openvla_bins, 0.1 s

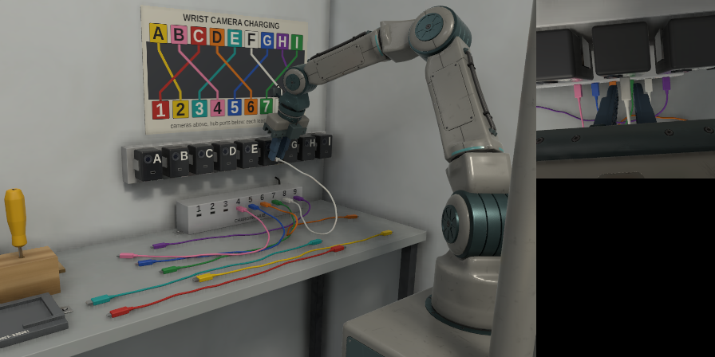R 23 -64 1313, -26 80 54, 79 -14 59, 19. Camera 401, 2 -98 -21

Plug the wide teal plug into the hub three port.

129 126 126 126 124 127 62
